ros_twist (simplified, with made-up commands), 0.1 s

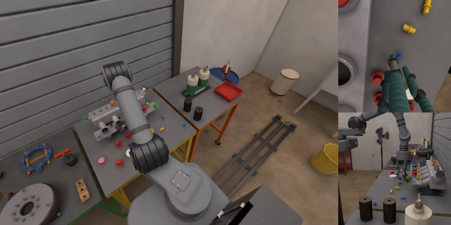R 549 -42 886, -5 -7 -100, -59 -81 9, 38. Base. Camera 1 121 1710, 52 -40 -76, -61 -79 0

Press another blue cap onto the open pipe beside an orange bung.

twist: {linear: {x: 0.000, y: -0.005, z: -0.046}, angular: {x: 0.00, y: 0.00, z: 0.00}}
gripper: {position: 0.031}
cmd_vel: {linear: {x: 0.000, y: 0.000}, angular: {z: 0.00}}
